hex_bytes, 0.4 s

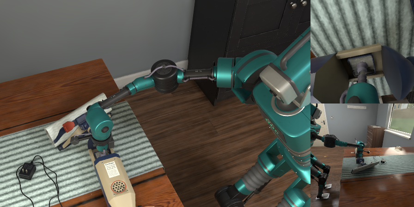R -137 1228 917, 0 100 0, -37 0 93, 0. Camera 1248, 3 72 70, 100 -4 0

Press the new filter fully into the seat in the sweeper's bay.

8008007CE800800800FFF
